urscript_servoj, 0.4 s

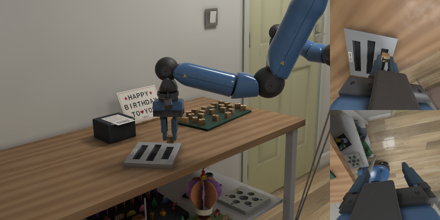R joints 9 21 89 0 -110 -9, 549 -291 98, 0 0 -100, 0 -100 0, 94. L joints 44 16 90 0 -106 -97, 405 530 61, 0 0 -100, -79 -61 0, 21. Torso joints 707. Base. Camera -536 1363 505, 73 -63 -27, -66 -75 -4
servoj([0.1596, 0.3668, 1.5576, 0.0000, -1.9246, -0.1595]) # right
rq_move(0) # right
servoj([0.7687, 0.2850, 1.5630, -0.0016, -1.8523, -1.6865]) # left
rq_move(197) # left
set_torso([0.707])
set_base([0.000, 0.000, 0.0000])

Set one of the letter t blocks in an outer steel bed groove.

servoj([0.1596, 0.3672, 1.5567, 0.0000, -1.9243, -0.1595]) # right
servoj([0.7680, 0.2916, 1.5461, 0.0015, -1.8441, -1.6870]) # left
rq_move(255) # left
set_base([0.000, 0.000, -0.0001])
